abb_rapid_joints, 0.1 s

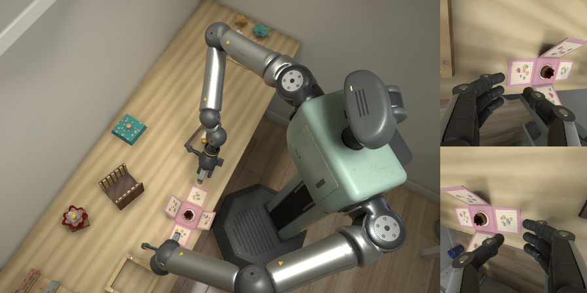R joints 54 69 -99 129 -34 -35 -101, 355 -208 91, 26 27 -93, -63 -67 -38, 30, tips 0 -25 145, 23 23 146, 0 23 147, -23 23 146. L joints 86 4 -130 60 -43 36 -157, 555 10 91, -25 -27 -93, -63 -68 37, 30, tips 0 25 145, 23 -23 146, 0 -23 146, -23 -23 147. Torso joints 910. Base. Camera 628 201 1494, -25 -33 -91, -92 38 12
T_ROB_R: MoveAbsJ [54.1,69.4,-99.5,129.3,-33.8,-34.9,-101.4], vmax, fine, tool0;
T_ROB_R: g_MoveTo 29.9;
T_ROB_R: Set_thumb [0.0,-24.6,144.9];
T_ROB_R: Set_index [23.0,23.1,146.4];
T_ROB_R: Set_middle [0.0,22.9,146.6];
T_ROB_R: Set_ring [-23.0,23.2,146.4];
T_ROB_L: MoveAbsJ [85.9,4.2,-129.7,59.6,-43.4,35.6,-156.8], vmax, fine, tool0;
T_ROB_L: g_MoveTo 30.1;
T_ROB_L: Set_thumb [0.0,24.8,145.0];
T_ROB_L: Set_index [23.0,-22.9,146.5];
T_ROB_L: Set_middle [0.0,-23.0,146.3];
T_ROB_L: Set_ring [-23.0,-22.9,146.7];
Set_torso [910.0];
Set_base [0.0,0.0,0.0];

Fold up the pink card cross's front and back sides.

T_ROB_R: MoveAbsJ [53.0,68.8,-99.8,128.2,-32.0,-35.1,-102.9], vmax, fine, tool0;
T_ROB_R: g_MoveTo 27.6;
T_ROB_R: Set_thumb [0.0,-22.6,144.9];
T_ROB_R: Set_index [23.0,22.1,146.4];
T_ROB_R: Set_middle [0.0,21.0,146.6];
T_ROB_R: Set_ring [-23.0,22.2,146.4];
T_ROB_L: MoveAbsJ [84.9,3.2,-130.3,58.3,-43.0,35.8,-157.1], vmax, fine, tool0;
T_ROB_L: g_MoveTo 28.4;
T_ROB_L: Set_thumb [0.0,22.8,145.0];
T_ROB_L: Set_index [23.0,-21.9,146.5];
T_ROB_L: Set_middle [0.0,-22.0,146.3];
T_ROB_L: Set_ring [-23.0,-20.9,146.7];
Set_base [0.0,-0.1,0.0];
